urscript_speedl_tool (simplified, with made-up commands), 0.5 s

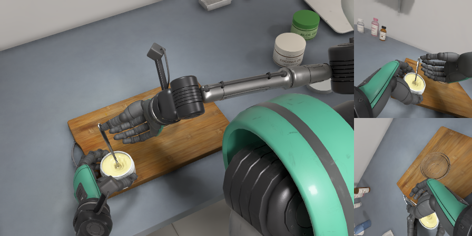R -164 707 614, -92 38 -12, 20 69 69, 22, tips 15 28 124, 21 66 125, 4 65 125, -13 66 122, -27 68 109. L -152 757 545, 48 50 72, 79 12 -60, 65, tips 15 -6 125, 21 -85 125, 4 -86 126, -12 -83 122, -27 -82 109. Camera 1570, -3 75 67, 100 3 0

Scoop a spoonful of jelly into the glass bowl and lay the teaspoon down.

right: speedl(in_tool([0.001, 0.012, 0.015, 0.17, 0.06, 0.02]), a=5)
right: rq_move(196)
right: set_thumb([0.000, 0.000, 0.000])
right: set_index([0.000, 0.000, 0.000])
right: set_middle([0.000, 0.000, 0.000])
right: set_ring([0.000, 0.000, 0.000])
right: set_little([0.000, 0.000, 0.000])
left: speedl(in_tool([0.000, 0.000, 0.000, 0.00, 0.00, 0.00]), a=5)
left: rq_move(121)
left: set_thumb([0.000, 0.000, 0.000])
left: set_index([0.000, 0.000, 0.000])
left: set_middle([0.000, 0.000, 0.000])
left: set_ring([0.000, 0.000, 0.000])
left: set_little([0.000, 0.000, 0.000])
